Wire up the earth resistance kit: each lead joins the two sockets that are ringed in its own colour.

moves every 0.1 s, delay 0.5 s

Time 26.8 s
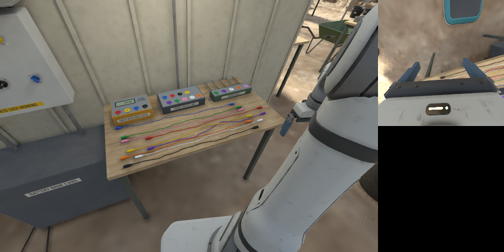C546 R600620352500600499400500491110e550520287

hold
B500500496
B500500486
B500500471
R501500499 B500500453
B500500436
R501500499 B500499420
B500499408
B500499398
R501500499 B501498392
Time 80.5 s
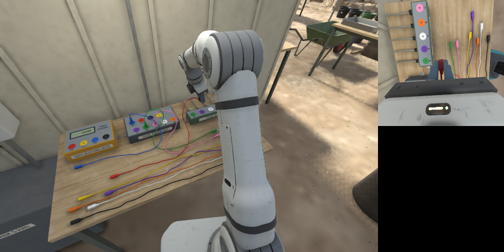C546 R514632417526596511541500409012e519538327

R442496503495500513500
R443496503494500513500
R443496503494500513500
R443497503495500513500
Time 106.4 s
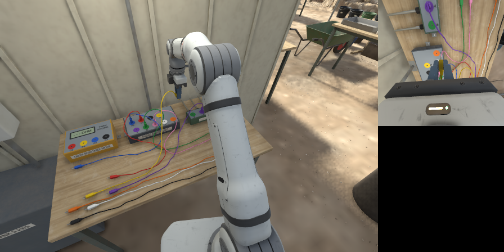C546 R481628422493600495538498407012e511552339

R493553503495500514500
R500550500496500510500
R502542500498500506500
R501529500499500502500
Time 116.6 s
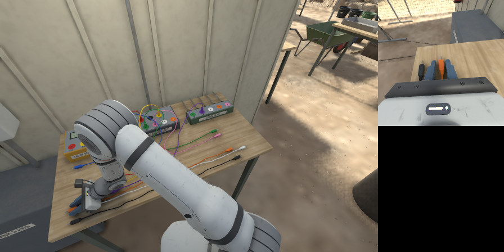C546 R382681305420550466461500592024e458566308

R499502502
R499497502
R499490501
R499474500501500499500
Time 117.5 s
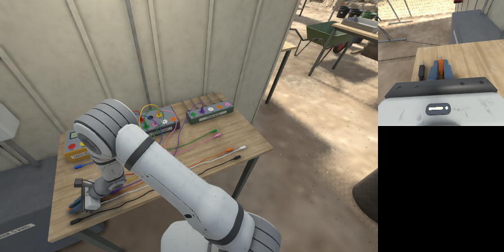C547 R383679304420550467461500592012e460561307

R513453518507498489500
R521460527507498489500
R529471536507497489500
R533481541507497488500
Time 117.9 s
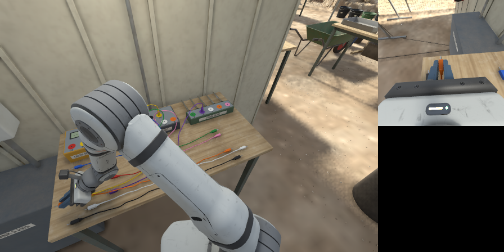C546 R383658305425559468459498591012e472544299

R535490544507497488500
R536494545508498488500
R537496545508498488500
R537496545508497488500
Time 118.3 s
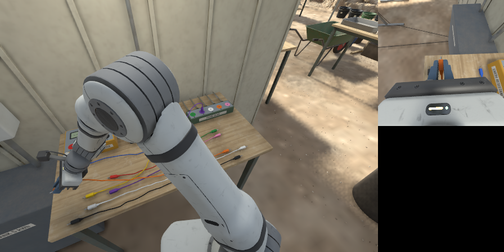C546 R389640313437572473456495590012e486533295

R537496546508497488500
R537496546507497487500
R537496545507497487500
R537497545508497488500
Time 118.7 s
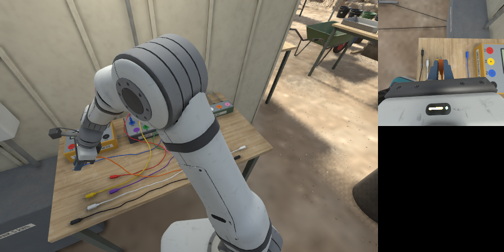C546 R404635331450584480452493588012e493530298

R538497546508498488500
R538496545508498487500
R537496545507497487500
R537496545507497488500
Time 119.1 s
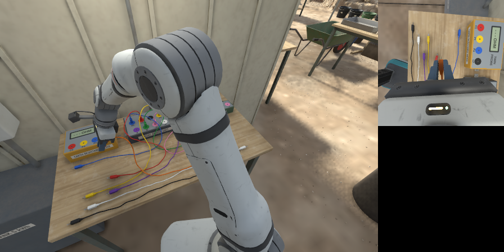C546 R419633351466593488448492585012e496531303

R538497546508497488500
R538496546508497488500
R537496546508497488500
R537496546508498488500
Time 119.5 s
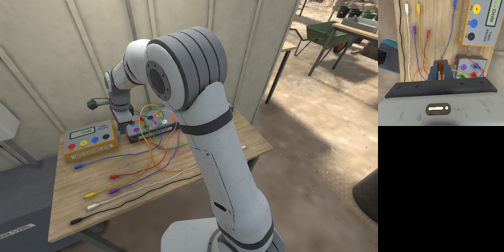C546 R435631370483599498444492582012e499532308

R537496546508498488500
R537496545508497487500
R537501545507497487500
R535509543507497488500
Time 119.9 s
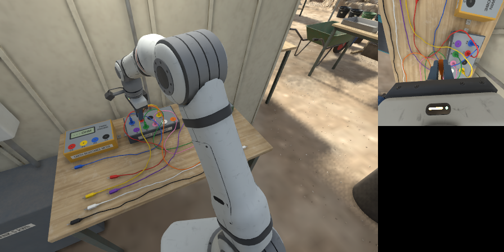C546 R450629389499600508439493579012e500535315

R527526534508497489500
R519541523508497489500
R509551511507498489500
R503553503506498491500
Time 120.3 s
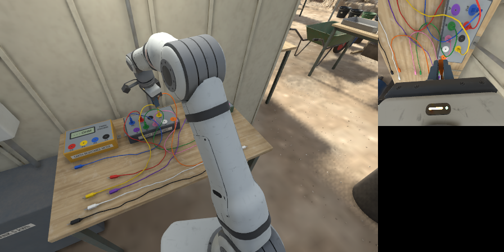C546 R464627406514597518436495577012e501538320

R499546499504498494500
R500536498
R500524499500500499500
R500514499
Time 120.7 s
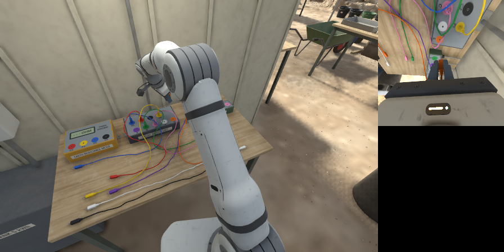C546 R477639421530590530432498574012e498548330

hold
R500501499
R500500500
hold
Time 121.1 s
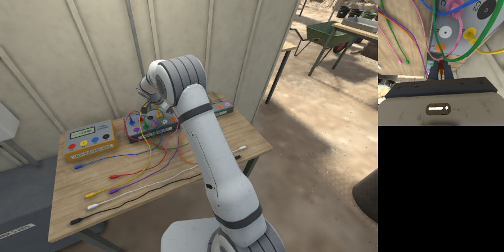C546 R477656421536586535431500572012e494554334

R500501500
R500506500
R500512501
R502511502
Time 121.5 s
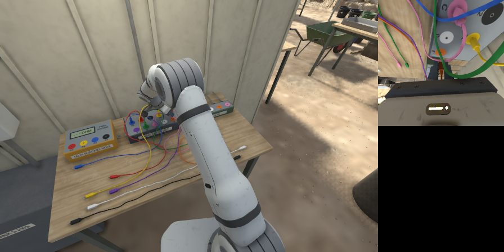C546 R477658421537586535431500572012e494555335

R503507502
R503504501
R501504501
R500504500
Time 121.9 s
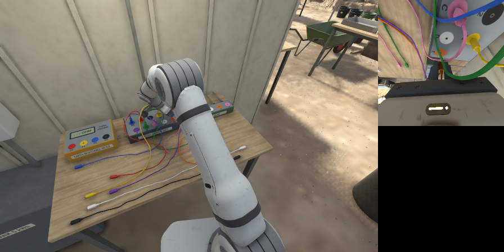C546 R477660422536586535431500572012e493556336

R500505500
hold
hold
hold
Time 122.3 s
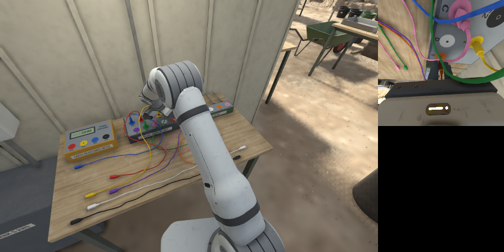C546 R477663422536586535431500572012e493558337

R500503500
R500505500
R500507500
R500507500
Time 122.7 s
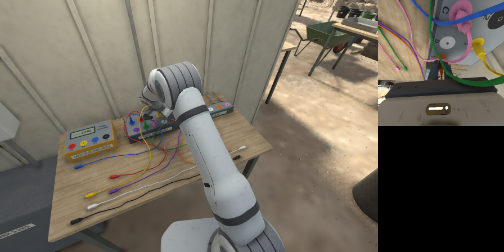C546 R477664422537586535431500572012e493558337

R500509500
R500510500
R500511500
R500511500
R500513500499500501500
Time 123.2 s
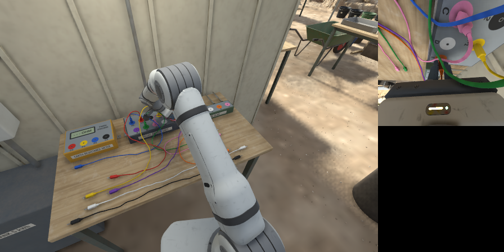C546 R477665422537586535431500572012e492559338

R500516500
hold
hold
hold
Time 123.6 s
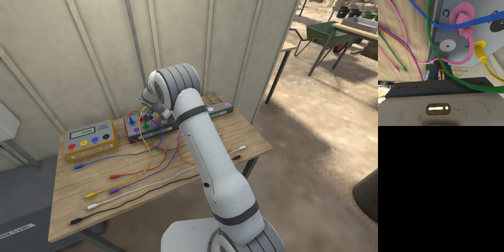C546 R477666423537586535431500572012e492560338

hold
R500511500
R500506500
R500502500
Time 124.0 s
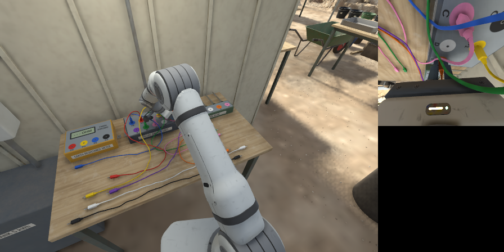C546 R477666423537586536431499573012e492560339

R500499500
hold
hold
R500499500500500500512
hold
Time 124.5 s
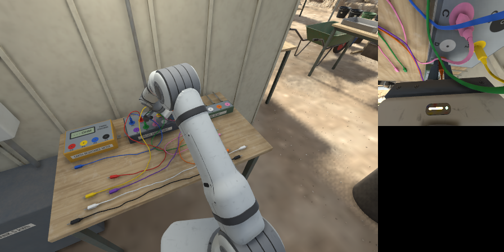C546 R477666422537586535431500573012e492559338

hold
hold
hold
hold
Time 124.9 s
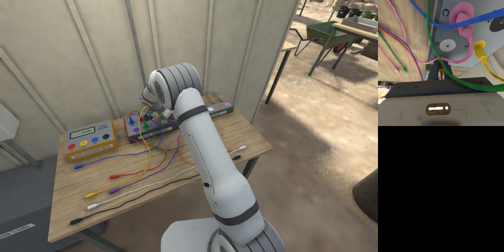C546 R477666422537587534431500573012e493559338

hold
hold
R499495499
R498488498
R496475495
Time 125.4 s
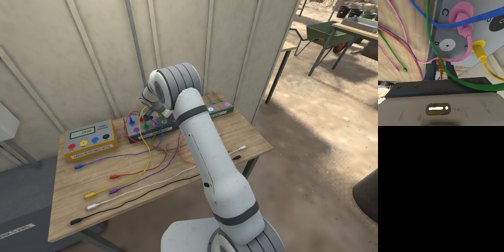C546 R477666422537586534431500573024e493559338

R493463493500500501500
R490453491498500503500
R489449489496501506500
R488449486494502510500
R486451482492503512500
R482457473491503513500
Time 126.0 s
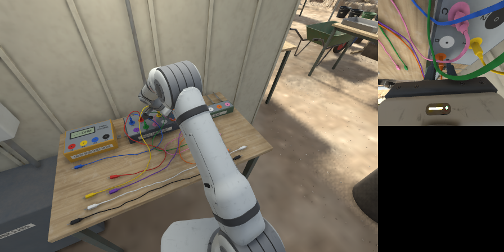C547 R476659421536586534431500573024e494554333

R477466464490503514500
R474478456490503514500
R473490451490503514500
R472499449490503515500
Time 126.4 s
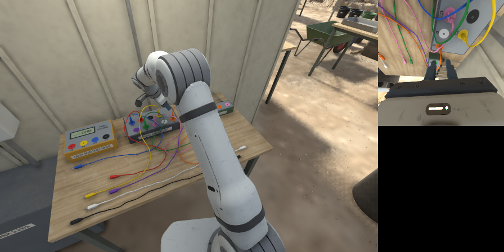C546 R471638416527592528433497574024e498544326

R472503448490503515500
R473505447490503515500
R473506448490503515500
R473506448490503515500
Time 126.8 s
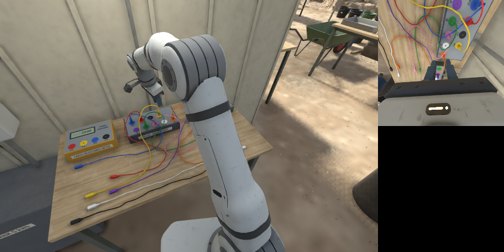C546 R462626400510598515437495577024e502535316

R473506448489503515500
R473506447489503514500
R473506448490503514500
R473506448490503515500
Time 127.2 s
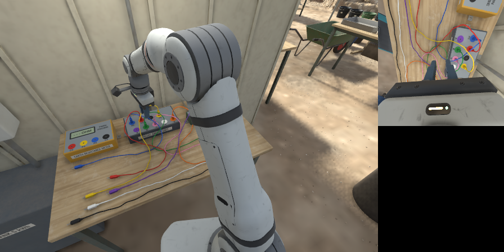C546 R450626379489599501441492581024e505529307

R474507448490503515500
R474509449490503515500
R475514451490503514500
R476522455490503514500
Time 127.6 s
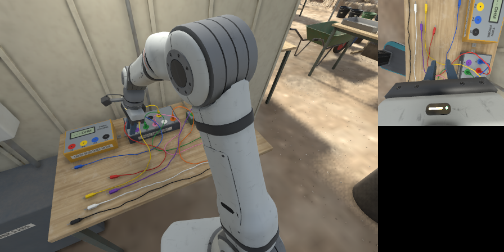C546 R439629357468594488446493584024e507526300

R479532461490503514500
R485542471490503514500
R490549481491503513500
R494553491491503513500
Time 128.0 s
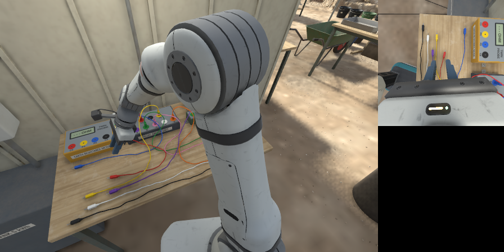C546 R428631336449583478452493587024e506524296

R496553496491502512500
R498549499493502510500
R499542499496502507500
R500529499498501504500
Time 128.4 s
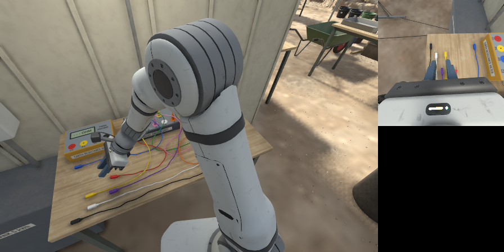C546 R420645322432567470456496590024e496531304

R500516499
R500507499
hold
hold
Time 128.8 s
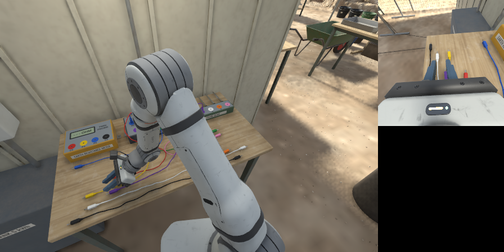C547 R418665320422552466460500591024e483549320

hold
R493501495
R485503489
R475506481
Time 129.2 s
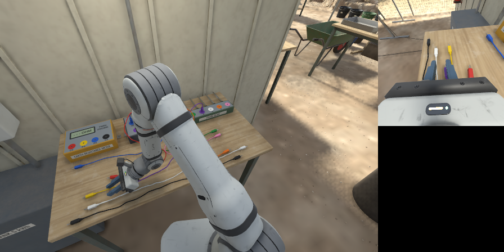C546 R418672320420550465460500592024e480553323

R469509477500499500500
R471510477
R476510482
R485512489
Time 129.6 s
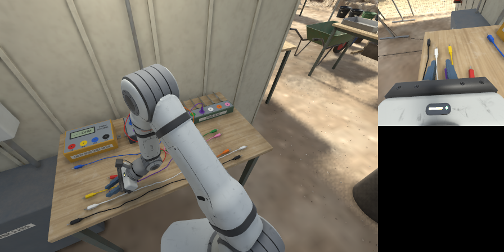C546 R415672317421550465460500592024e478553321

R490514494
R495513497
R498508499
R500504500
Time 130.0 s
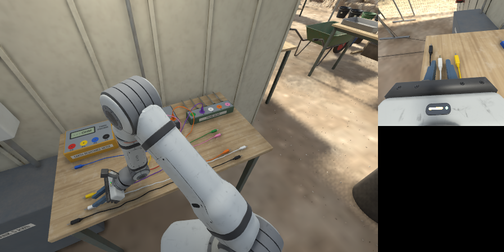C546 R403676309421550465459500591024e469557315

hold
hold
R500501500501500499476
hold
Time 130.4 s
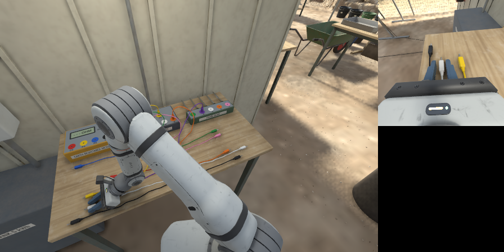C546 R400681307421550465459500591024e465562315

hold
hold
hold
hold
R499499501
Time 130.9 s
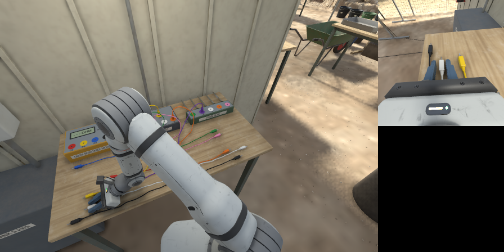C546 R400681307421550465459500591024e465562315

R499493501
R500481501
R501466500501500499500
R500455500503498497500
R499449499506497494500
